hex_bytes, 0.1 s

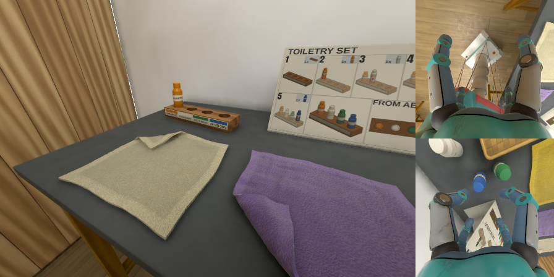R 653 2 245, 0 100 2, -100 0 3, 69, tips 0 -41 123, 41 0 123, 0 41 123, -41 0 123. L -291 19 4, 0 100 -1, -43 1 90, 126, tips 0 73 123, 73 0 123, 0 -73 123, -73 0 123. Base. Head -25 28. Camera 206, 0 46 89, 100 0 0

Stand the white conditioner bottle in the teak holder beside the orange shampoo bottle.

8086D9868800800800734800800800800800800800800800800800800800800800800800800000800800800800800800800800800800800800800800800800800
